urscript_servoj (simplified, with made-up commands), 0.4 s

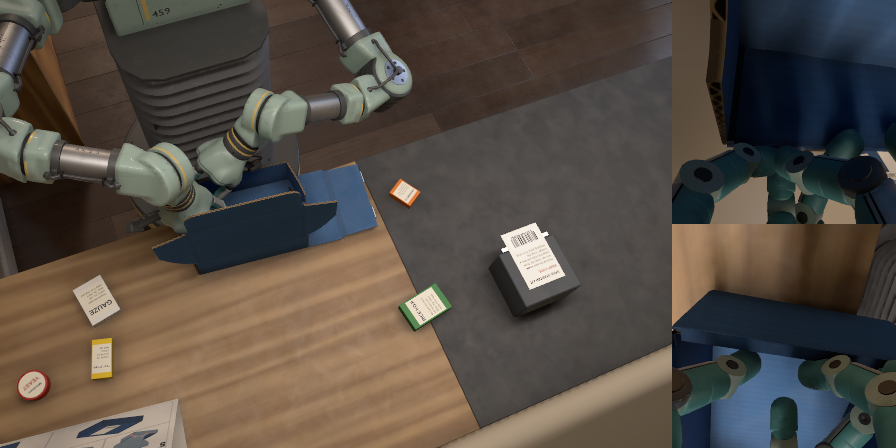R joints 104 29 -102 95 -102 92 60, 516 -105 915, -1 13 -99, -91 42 7, 26, tips 0 -25 148, 14 11 146, -18 10 146. L joints 67 20 -65 111 -128 75 101, 457 -116 922, 11 -75 -65, 81 45 -37, 0, tips 0 0 143, 3 -8 146, -6 -6 147. Torso joints 276. Base. Camera 1010 -113 2024, -34 20 -92, 37 93 6
right: servoj([1.8138, 0.5129, -1.7847, 1.6512, -1.7772, 1.6125, 1.0503])
right: rq_move(208)
right: set_thumb([0.000, -0.025, 0.148])
right: set_index([0.014, 0.011, 0.146])
right: set_middle([-0.018, 0.010, 0.146])
left: servoj([1.1759, 0.3446, -1.1306, 1.9455, -2.2389, 1.3124, 1.7626])
left: rq_move(255)
left: set_thumb([0.000, 0.000, 0.143])
left: set_index([0.003, -0.008, 0.146])
left: set_middle([-0.006, -0.006, 0.147])
set_torso([0.276])
set_base([0.000, 0.000, 0.0000])

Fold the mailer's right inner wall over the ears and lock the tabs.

right: servoj([1.8142, 0.5168, -1.7834, 1.6618, -1.7804, 1.6098, 1.0574])
right: rq_move(194)
right: set_thumb([0.000, -0.022, 0.147])
right: set_index([0.030, 0.015, 0.150])
right: set_middle([-0.018, 0.010, 0.147])
left: servoj([1.1759, 0.3450, -1.1302, 1.9483, -2.2437, 1.3138, 1.7644])
left: rq_move(165)
left: set_thumb([0.000, -0.026, 0.123])
left: set_index([-0.031, 0.019, 0.107])
left: set_middle([0.031, 0.018, 0.106])
set_base([0.000, 0.000, -0.0001])
